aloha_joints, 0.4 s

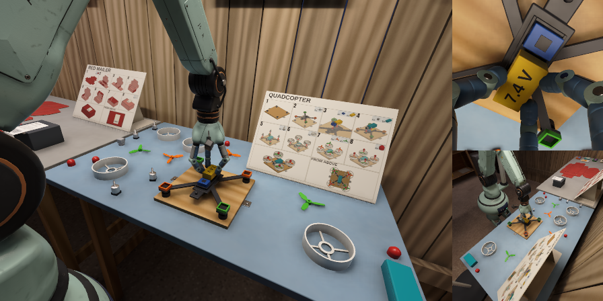R joints 6 19 116 -2 34 -93, 404 -52 74, 0 -4 -100, 2 100 -4, 30, tips 0 -30 147, 17 11 145, -16 11 145. Torso joints 218. Base. Camera -82 -297 406, 83 33 -45, 40 -92 7
[0.099, 0.338, 2.033, -0.040, 0.595, -1.618, 0.21, 0.000, -0.030, 0.147, 0.017, 0.011, 0.145, -0.016, 0.011, 0.145, 0.218, 0.000, 0.000, 0.000]

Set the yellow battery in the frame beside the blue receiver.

[0.090, 0.357, 2.029, -0.068, 0.586, -1.589, 0.10, 0.000, -0.018, 0.143, 0.016, 0.003, 0.143, -0.017, 0.004, 0.144, 0.218, 0.000, 0.000, 0.000]
